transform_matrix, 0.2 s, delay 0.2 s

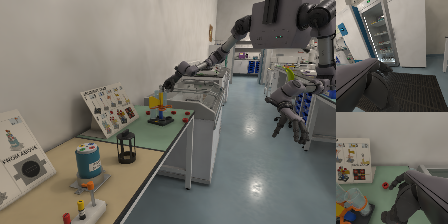R 427 -557 998, 40 32 -86, 37 -91 -16, 37, tips 15 11 124, 24 82 126, 5 44 74, -11 40 66, -27 38 59. L 325 317 931, 44 12 -89, -16 -96 -22, 96, tips 15 12 123, 26 -105 124, 5 -106 125, -16 -106 122, -40 -102 103. Base. Camera 1149 756 1284, -46 -84 -29, -88 48 0
right matrix: 0.835 0.375 0.403 0.427 0.256 -0.913 0.318 -0.557 0.487 -0.163 -0.858 0.998; gripper: 0.037; thumb: 0.015 0.011 0.124; index: 0.024 0.082 0.126; middle: 0.005 0.044 0.074; ring: -0.011 0.040 0.066; little: -0.027 0.038 0.059
left matrix: 0.883 -0.162 0.440 0.325 -0.239 -0.963 0.125 0.317 0.403 -0.215 -0.889 0.931; gripper: 0.096; thumb: 0.015 0.012 0.123; index: 0.026 -0.105 0.124; middle: 0.005 -0.106 0.125; ring: -0.016 -0.106 0.122; little: -0.040 -0.102 0.103
base: 0.000 0.000 0.000

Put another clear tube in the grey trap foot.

right matrix: 0.835 0.374 0.403 0.428 0.256 -0.913 0.317 -0.558 0.486 -0.161 -0.859 0.998; thumb: 0.015 0.010 0.124; index: 0.023 0.083 0.126
left matrix: 0.883 -0.163 0.441 0.325 -0.239 -0.963 0.123 0.315 0.405 -0.214 -0.889 0.931
base: 0.010 0.022 -0.041
